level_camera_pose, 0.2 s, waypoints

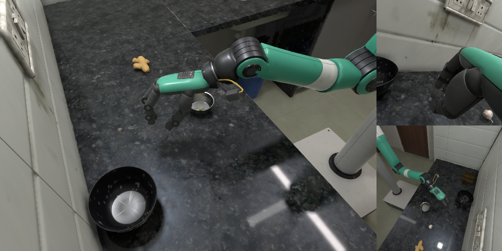R -82 505 431, -38 90 -20, -92 -34 21, 26, tips 21 35 154, 29 81 154, 6 81 155. Camera 615, -2 77 63, 100 2 0
R480626358462590480408466521026t500500500i500500500m500500500

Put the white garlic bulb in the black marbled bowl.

R479627371463590479411472535026t500499500
